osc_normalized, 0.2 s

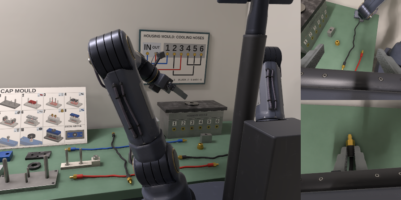R 367 -449 16, 10 -65 -76, -99 -16 0, 14. L 355 39 319, 15 -81 -56, -98 -20 3, 110. Base. Camera -525 389 526, 93 -26 -25, -26 -97 4

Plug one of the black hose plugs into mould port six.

[0.006, -0.001, 0.026, 0.000, 0.003, 0.013, 1.00, 0.000, 0.000, 0.000, 0.000, 0.000, 0.000, -1.00, 0.000, 0.000, 0.000]
